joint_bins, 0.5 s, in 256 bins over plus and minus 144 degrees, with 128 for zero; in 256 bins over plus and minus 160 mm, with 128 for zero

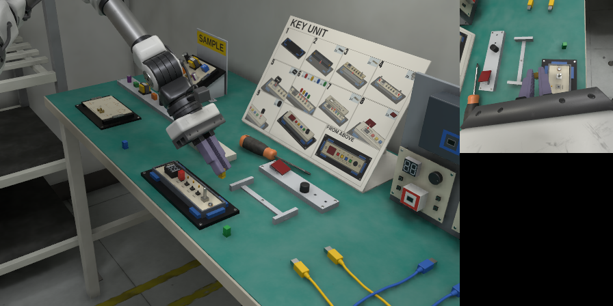R joints -46 108 114 133 112 18 -25, 612 -228 78, 18 -67 -72, -97 -26 0, 10. Torso joints 640. Base. Camera 101 -936 602, 52 70 -49, 81 -59 2

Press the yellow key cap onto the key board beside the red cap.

118 123 126 130 97 134 172 0 128 128 128 128
